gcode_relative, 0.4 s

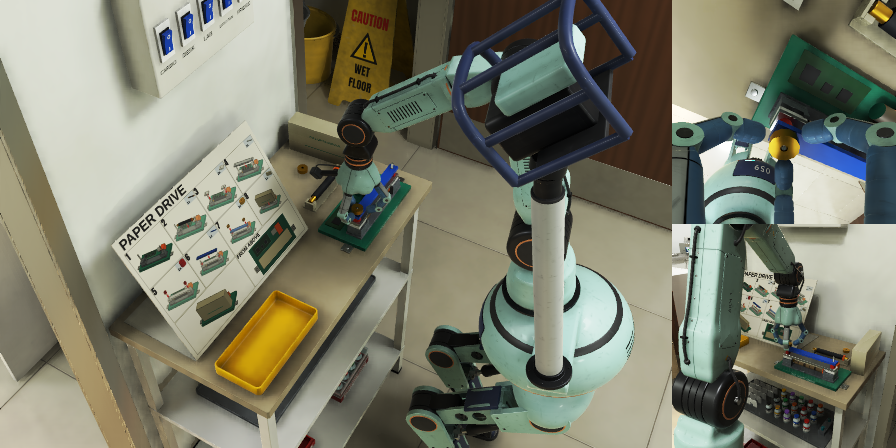R 356 4 82, 0 0 -100, -21 -98 0, 37, tips 0 -27 132, 23 13 132, -23 13 132. Base. Camera -7 1120 1272, 24 -65 -72, -94 -34 0

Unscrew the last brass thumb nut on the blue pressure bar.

G91 G1 X0.0 Y0.0 Z0.0 A-0.1 B-0.1 C-49.4 S37.2
